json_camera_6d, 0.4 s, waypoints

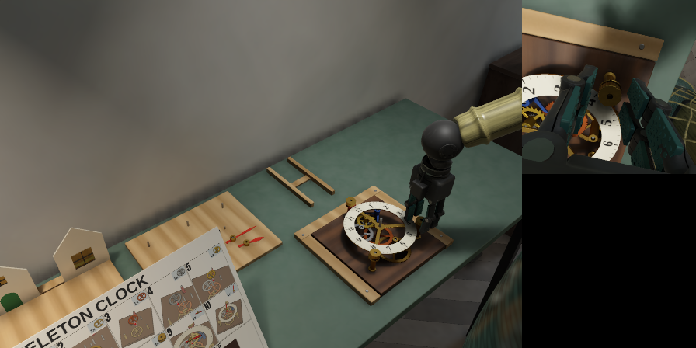R 391 106 1152, 2 77 64, 53 53 -66, 38. Base. Camera 918, -3 -77 -64
{"arm": {"position": [0.391, 0.106, 1.152], "rotation": [0.846, -0.355, 0.397, 0.533, 0.532, -0.658], "gripper": 0.038}, "base": [0.000, 0.000, 0.000]}

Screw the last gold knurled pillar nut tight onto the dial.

{"arm": {"position": [0.391, 0.106, 1.152], "rotation": [0.173, -0.636, 0.752, 0.985, 0.097, -0.145], "gripper": 0.038}, "base": [0.000, 0.000, 0.000]}
